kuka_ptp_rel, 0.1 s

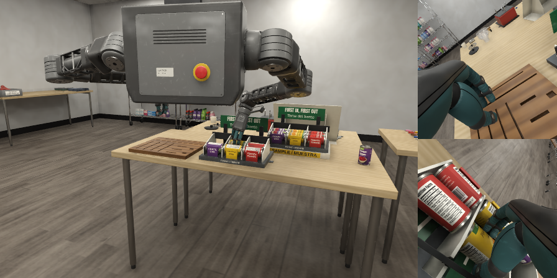R joints 70 24 -89 66 -76 84 43, 538 -101 84, 23 19 -95, -96 17 -20, 58, tips 14 9 125, 24 84 126, 6 81 125, -10 41 59. L joints 46 77 -57 122 50 -51 42, 520 300 223, 10 -4 -99, -97 20 -11, 16, tips 15 -31 125, 24 -62 126, 6 -62 126, -10 -40 66. Torso joints 398. Base. Camera -834 -244 431, 95 21 -24, 21 -98 0

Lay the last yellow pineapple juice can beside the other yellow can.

R: PTP_REL {A1 0.12, A2 0.04, A3 0.05, A4 0.12, A5 0.05, A6 0.11, A7 0.11}
R: GRIP(62.9)
R: SET_thumb({thumb_x 0.1, thumb_y 1.8, thumb_z 0.1})
R: SET_ring({ring_x 0.0, ring_y -0.8, ring_z 3.4})
